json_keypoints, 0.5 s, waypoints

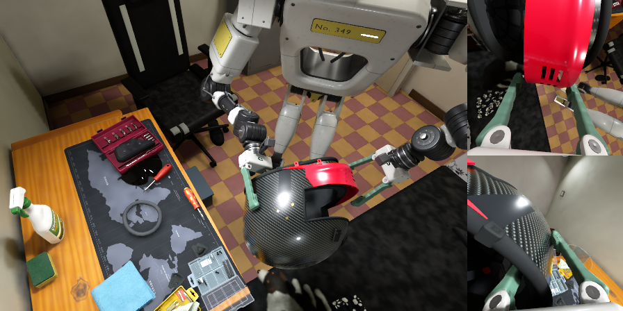R 645 -121 300, 94 33 -9, 33 -80 51, 28. L 484 131 279, 15 -50 -85, -91 -40 8, 99. Camera 1027 -121 1022, -59 -13 -80, -28 96 4
{"right": {"points": [532.0, -161.5, 310.8, 636.7, -102.4, 288.1, 652.5, -140.4, 312.4]}, "left": {"points": [466.1, 191.5, 380.6, 429.5, 107.1, 283.1, 538.6, 154.9, 273.9]}}

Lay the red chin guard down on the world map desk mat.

{"right": {"points": [531.8, -161.1, 311.9, 641.1, -112.8, 297.5, 647.7, -129.1, 307.1]}, "left": {"points": [464.6, 191.9, 381.3, 441.9, 113.3, 282.7, 523.9, 149.4, 276.0]}}
